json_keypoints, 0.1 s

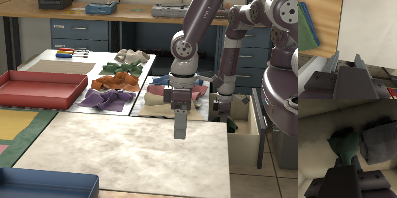R 233 -540 661, 0 2 -100, 0 -100 -2, 23. L 382 198 963, 0 0 -100, 0 -100 0, 50. Base. Camera 336 1318 1456, 11 -93 -34, -99 -12 2
{"right": {"points": [232.7, -542.3, 780.6, 232.7, -518.8, 660.9, 232.6, -562.0, 660.2]}, "left": {"points": [381.2, 197.7, 1082.6, 381.7, 162.6, 962.6, 381.4, 232.8, 962.5]}, "base": [0.0, 0.0, 0.000]}

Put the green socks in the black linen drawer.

{"right": {"points": [229.8, -542.3, 772.4, 229.8, -519.6, 652.7, 229.7, -561.3, 652.1]}, "left": {"points": [381.3, 197.8, 1082.5, 381.7, 162.6, 962.5, 381.4, 232.7, 962.5]}, "base": [0.0, 0.1, 0.000]}
